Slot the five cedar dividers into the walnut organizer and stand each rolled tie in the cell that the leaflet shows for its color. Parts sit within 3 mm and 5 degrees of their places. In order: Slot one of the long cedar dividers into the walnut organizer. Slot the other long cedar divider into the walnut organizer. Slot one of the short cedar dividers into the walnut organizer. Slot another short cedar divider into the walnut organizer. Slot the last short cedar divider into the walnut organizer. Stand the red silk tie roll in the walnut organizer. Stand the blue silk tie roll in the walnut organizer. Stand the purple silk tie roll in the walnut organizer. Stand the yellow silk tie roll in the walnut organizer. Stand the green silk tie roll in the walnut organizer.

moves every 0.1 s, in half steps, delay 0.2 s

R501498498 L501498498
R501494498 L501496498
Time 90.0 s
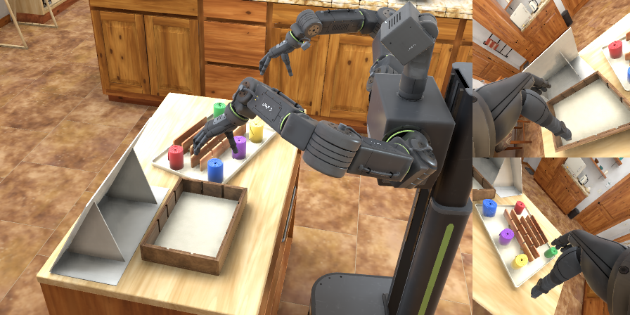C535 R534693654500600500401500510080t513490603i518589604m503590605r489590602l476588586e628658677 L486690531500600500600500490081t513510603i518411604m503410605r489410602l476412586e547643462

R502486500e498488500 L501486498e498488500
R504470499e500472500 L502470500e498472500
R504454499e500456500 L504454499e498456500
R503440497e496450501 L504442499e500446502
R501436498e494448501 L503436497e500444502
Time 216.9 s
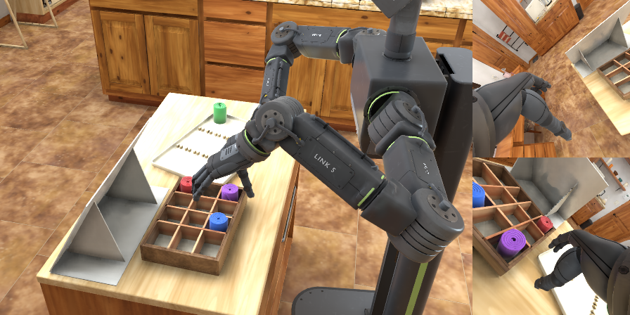C535 R501732580499600500400499507064t512501605i520578606m506578605r492534555l482533549e549656647 L493654441500600500600500492081t513510603i518411604m503410605r489410602l476412586e576641404

R540500663501504498500
R542500663502498500500
R542500663502488500500
R542500663500482500500
R539498655500474500500
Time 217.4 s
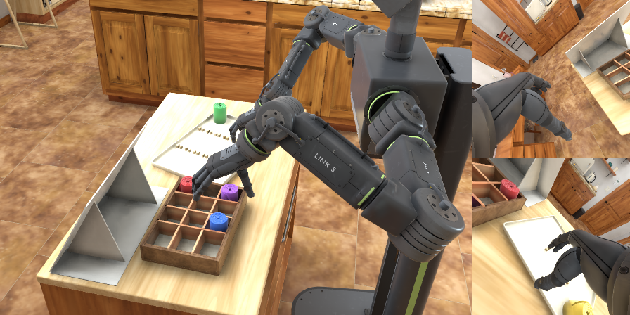C535 R510732614500600500401500513064t512501605i520578606m506578605r492534555l482533549e580649661 L493654441500600500600500492081t513510603i518411604m503410605r489410602l476412586e576641404

R536498646500470500500
R530500627500470502500
R524504603500472502500
R517510572501480504500
R509514545500488502500
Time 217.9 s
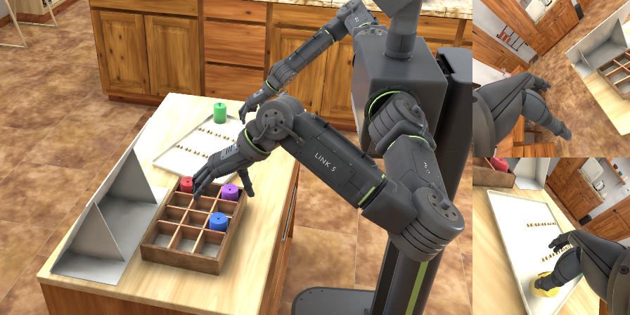C535 R517733644501600499400501493064t512501605i520578606m506578605r492534555l482533549e600645662 L493654441500600500600500492081t513510603i518411604m503410605r489410602l476412586e576641404

R505512521500494502500
hold
R502502501
hold
hold
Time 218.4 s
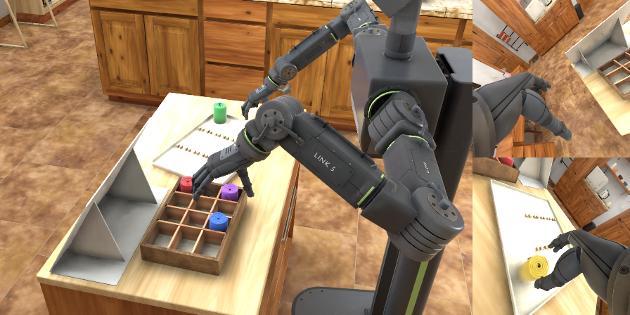C535 R519735652500600500401500486064t512501605i520578606m506578605r492534555l482533549e600645662 L493654441500600500600500492081t513510603i518411604m503410605r489410602l476412586e576641404

hold
hold
hold
R501498498
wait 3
R504514499
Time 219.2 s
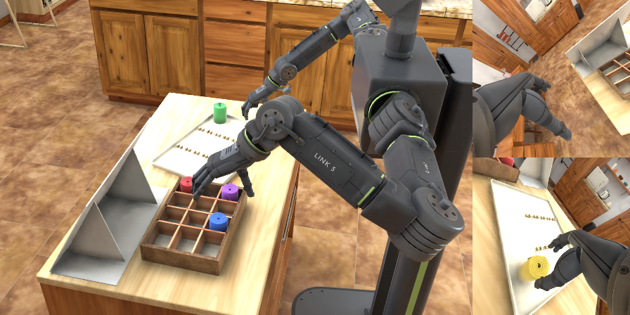C535 R519735652500600500401500486064t512501605i520578606m506578605r492534555l482533549e600645662 L493654441500600500600500492081t513510603i518411604m503410605r489410602l476412586e576641404

R503530497
R503542497
R502544500
R502538500
R502528500
hold
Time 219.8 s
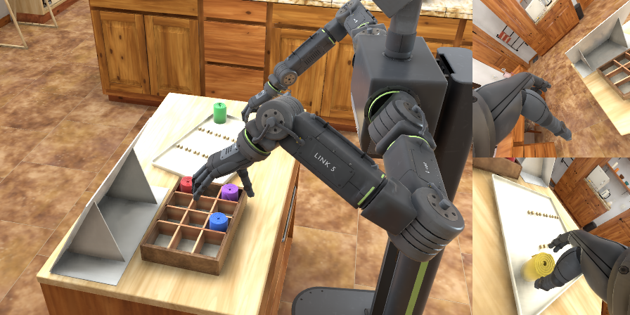C535 R519742652500600500401500486064t512501605i520578606m506578605r492534555l482533549e595647662 L493654441500600500600500492081t513510603i518411604m503410605r489410602l476412586e576641404

hold
hold
R502500500
hold
hold
